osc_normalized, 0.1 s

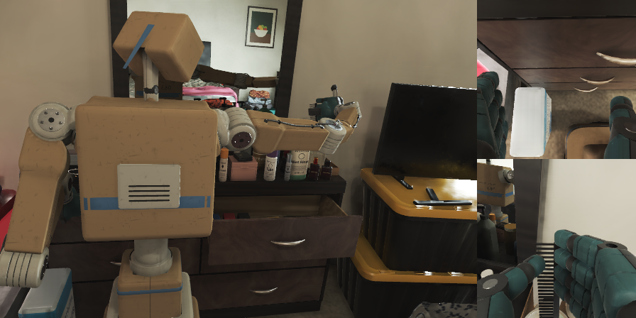R 643 -778 567, 98 9 -17, 11 -99 13, 12, tips 0 -31 180, 43 7 184, 14 7 184, -14 7 184, -43 7 184. L 349 297 160, 57 1 -82, 0 -100 -1, 156, tips 0 97 180, 43 -93 183, 14 -93 183, -14 -93 183, -43 -93 183. Camera -917 -37 868, 92 -21 -33, -20 -98 8

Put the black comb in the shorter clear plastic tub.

[-0.004, -0.009, -0.114, 0.000, 0.000, 0.000, 1.00, 0.000, 0.000, 0.000, 0.000, 0.000, 0.000, 0.000, 0.000, 0.000, 0.000, 0.000, 0.000, 0.000, 0.000, 0.000, 0.000, 0.000, 0.000, 0.000, 0.000, 0.000, -1.00, 0.000, 0.000, 0.000, 0.000, 0.000, 0.000, 0.000, 0.000, 0.000, 0.000, 0.000, 0.000, 0.000, 0.000, 0.000]
